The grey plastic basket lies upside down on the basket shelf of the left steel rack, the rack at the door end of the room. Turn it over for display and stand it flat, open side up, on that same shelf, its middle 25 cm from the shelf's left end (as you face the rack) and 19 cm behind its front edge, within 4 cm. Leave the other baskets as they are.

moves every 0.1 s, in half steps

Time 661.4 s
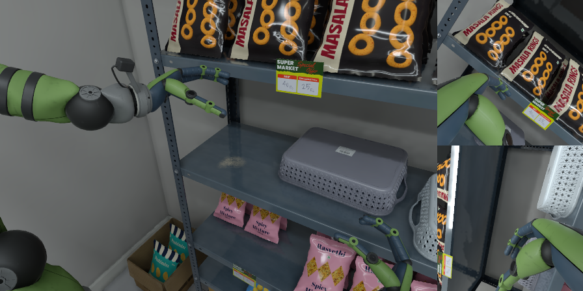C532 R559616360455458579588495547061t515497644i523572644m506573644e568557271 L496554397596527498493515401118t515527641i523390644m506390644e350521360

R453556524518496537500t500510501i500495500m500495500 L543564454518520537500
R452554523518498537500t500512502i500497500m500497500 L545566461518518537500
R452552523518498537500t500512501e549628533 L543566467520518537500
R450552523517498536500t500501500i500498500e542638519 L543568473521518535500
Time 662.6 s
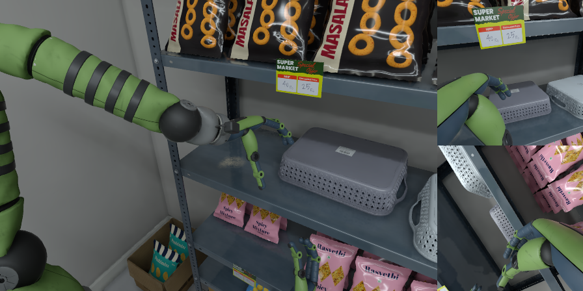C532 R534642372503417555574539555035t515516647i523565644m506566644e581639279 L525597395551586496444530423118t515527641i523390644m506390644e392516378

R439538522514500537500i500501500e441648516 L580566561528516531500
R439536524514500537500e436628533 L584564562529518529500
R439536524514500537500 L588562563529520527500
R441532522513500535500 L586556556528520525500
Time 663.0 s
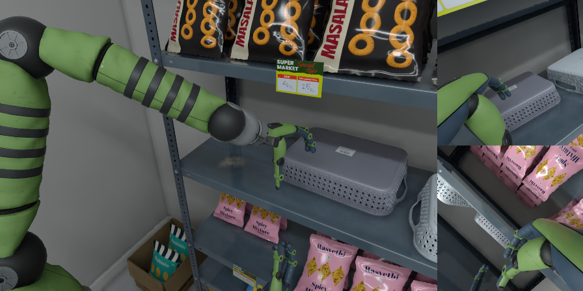C532 R524649376524415547563550559035t515516647i523566644m506566644e569664285 L540610407534594507429531436118t515527641i523390644m506390644e413522385

R446528520512500531500 L578548548525518520500
R458520515510500524500 L561536534521514514500
R470514510506500516500 L543524523516510509500
R482508505504500509500 L526512512509506505500
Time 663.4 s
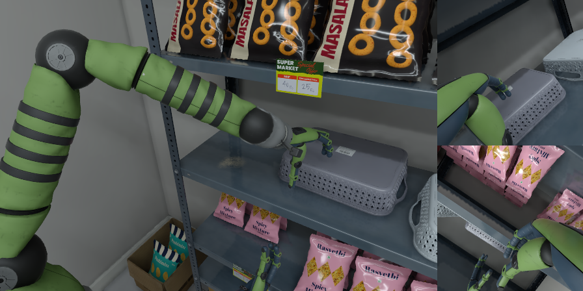C532 R518653379536417542555555562035t515516647i523566644m506566644e559676291 L551617414526595516421531447118t515527641i523390644m506390644e428529388

R489504501501500504500 L511504505
R496500501
hold
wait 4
R497496497 L494496498
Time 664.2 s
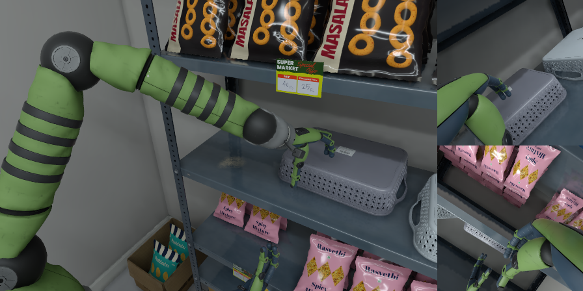C532 R517654379537417542555556562035t515516647i523566644m506566644e558677292 L552617414526595517421531447118t515527641i523390644m506390644e430530388

hold
hold
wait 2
Lt508495502i500496499m500499500
Lt539471504i501482494m500490500
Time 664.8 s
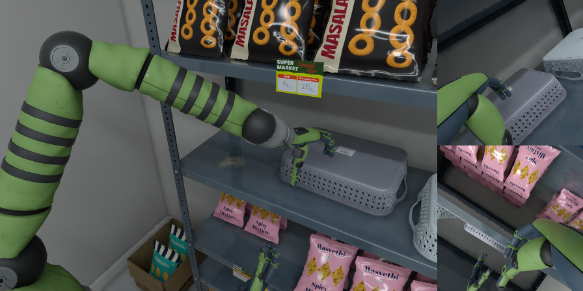C532 R517653379537417542555556562035t515516647i523566644m506566644e558677292 L551617414526595517421531447118t515527641i523390644m506390644e430530388

Lt568432490i502470487m499465495
Lt563398464i503457473m498457490
Lt517388445m498457481
Lt479417454m499473482
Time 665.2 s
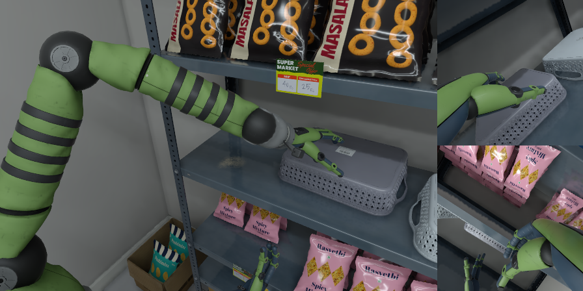C532 R517653379537417542555556562035t515516647i523566644m506566644e558677292 L551617414526595517421531447064t595422609i526344619m504343633e430530388

Li501494493m500485487
Lm500493493
Lt492495499
L501506504
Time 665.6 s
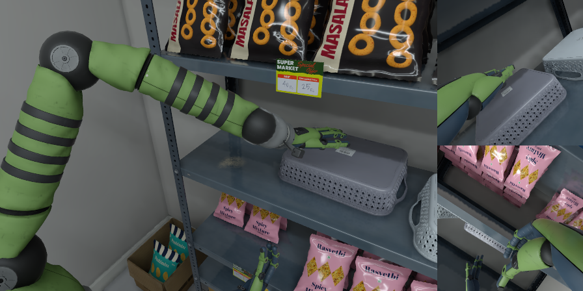C532 R517653379537417542555556562035t515516647i523566644m506566644e558677292 L551617414526595517421531447032t566380585i527338613m504327620e430530388

L507518512
L518542530t499499500
L528566546t502501500
L534582556t501500500
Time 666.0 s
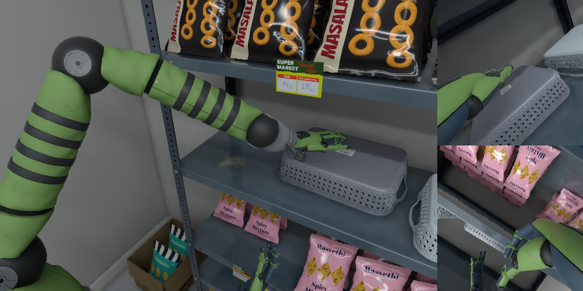C532 R517653379537417542555556562035t515516647i523566644m506566644e558677292 L555624419525595517421530447031t563378585i527338612m504326619e435534391

L536586556t499500500
L527576543t498499500
L517564528
L505546512
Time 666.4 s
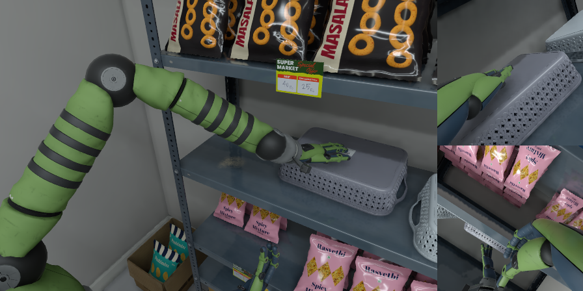C532 R517653379537417542555556562035t515516647i523566644m506566644e558677292 L560638428525595517421530447031t563378585i527338612m504326619e443543397

L498534501
L486524490
L473520479m500502502
L454514464
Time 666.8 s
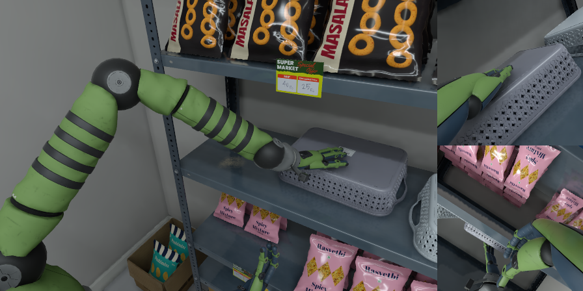C532 R517653379537417542555556562035t515516647i523566644m506566644e558677292 L560643427527595518421532447034t562378585i527336610m504322614e444545399

L437510450i500502503m500505506
L424508440m500506507
L415508435i500504505m500507508
L411508432i500505506
